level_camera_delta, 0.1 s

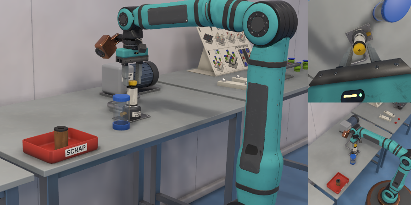R -70 393 1797, 1 100 0, -77 1 -64, 44. Camera 530, 1 25 97, 100 -2 0

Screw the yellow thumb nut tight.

R500499500500433500500
